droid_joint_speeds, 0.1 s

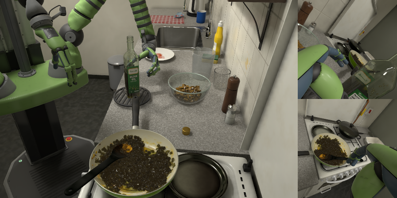R joints -48 17 -7 111 -52 46 69, 521 13 279, 0 0 -100, 100 0 0, 118, tips 15 -28 141, 23 110 144, 6 110 144. L joints 61 17 5 130 -104 -68 98, 430 377 146, 22 -94 -28, -97 -22 -1, 118, tips 15 27 141, 23 -110 144, 6 -110 144. Torso joints 482. Camera 1277 -223 667, -66 51 -55, 62 78 0

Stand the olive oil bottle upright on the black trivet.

[0.00, 0.00, 0.00, 0.00, 0.00, 0.00, 0.00, 0.00, 0.000, 0.000, 0.000, 0.000, 0.000, 0.000, 0.000, 0.000, 0.000, 0.02, -0.11, -0.07, -0.43, -0.21, -0.23, 0.51, 0.00, 0.000, 0.000, 0.000, 0.000, 0.000, 0.000, 0.000, 0.000, 0.000, 0.000]
